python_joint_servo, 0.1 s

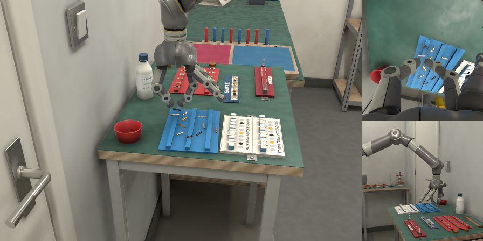R joints 11 58 -34 81 20 62 103, 601 -350 64, 0 0 -100, -100 -8 0, 8, tips 0 -17 176, 30 124 157, 0 15 178, -30 125 157. Torso joints 808. Base. Camera 636 616 536, -4 -87 -49, -100 5 -1
arm.servo_j([0.199, 1.013, -0.599, 1.408, 0.357, 1.079, 1.791])
arm.gripper.move(0.008)
arm.move_thumb(0.000, -0.017, 0.176)
arm.move_index(0.030, 0.124, 0.157)
arm.move_middle(0.000, 0.015, 0.178)
arm.move_ring(-0.030, 0.125, 0.157)
torso.move(0.808)
base.move(0.000, 0.000, 0.000)

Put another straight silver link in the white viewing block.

arm.servo_j([0.206, 1.033, -0.589, 1.402, 0.370, 1.061, 1.785])
arm.gripper.move(0.009)
base.move(0.000, 0.000, -0.001)
